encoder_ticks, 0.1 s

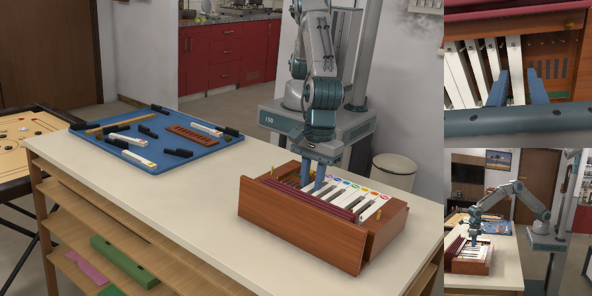R joints -27 49 12 75 -11 57 42, 577 348 89, 0 0 -100, -2 -100 0, 26. Torso joints 522. Base. Camera 1388 765 551, -69 -60 -39, -67 74 4
1744,2610,2190,2899,1918,2696,2528,26,522,0,0,2048

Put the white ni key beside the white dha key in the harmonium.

1744,2609,2190,2897,1919,2698,2528,31,522,0,0,2048
